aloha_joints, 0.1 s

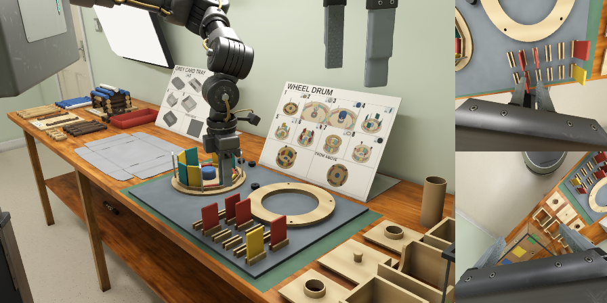R joints 124 32 -123 99 -72 26 153, 540 -285 471, 0 0 -100, 0 100 0, 110. L joints 74 22 -109 104 -69 -21 2, 420 154 147, -1 0 -100, 18 -98 0, 22. Torso joints 903. Base. Camera 358 -732 552, 7 93 -35, 99 -10 -6
[1.285, 0.378, -1.902, 1.818, -1.208, -0.358, 0.029, 0.20, 2.164, 0.560, -2.150, 1.735, -1.255, 0.448, 2.673, 1.00, 0.903, 0.000, 0.000, 0.000]

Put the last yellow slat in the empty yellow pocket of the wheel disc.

[1.265, 0.235, -1.859, 1.665, -1.240, -0.323, 0.186, 0.20, 2.164, 0.561, -2.150, 1.736, -1.254, 0.448, 2.673, 1.00, 0.903, 0.000, 0.000, 0.000]
